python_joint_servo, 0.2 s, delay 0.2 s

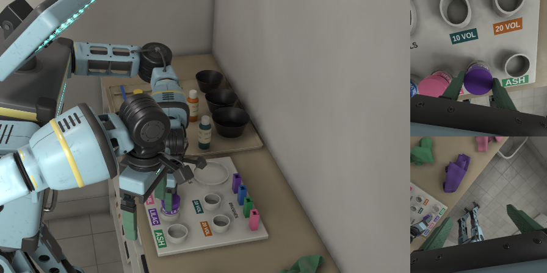R joints 8 120 26 102 -56 102 -132, 340 -439 441, 0 0 -100, -42 -91 0, 110. L joints 97 15 -103 100 81 -77 74, 396 12 71, 2 0 -100, -23 -97 0, 54. Torso joints 499. Base. Camera 369 -1248 1194, 7 81 -58, 100 -6 4
right.servo_j([0.148, 2.094, 0.450, 1.774, -0.969, 1.786, -2.298])
right.gripper.move(0.110)
left.servo_j([1.686, 0.257, -1.800, 1.752, 1.411, -1.338, 1.296])
left.gripper.move(0.054)
torso.move(0.499)
base.move(0.000, 0.000, 0.000)

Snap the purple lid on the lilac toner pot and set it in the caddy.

left.servo_j([1.687, 0.257, -1.799, 1.754, 1.411, -1.339, 1.297])
left.gripper.move(0.065)
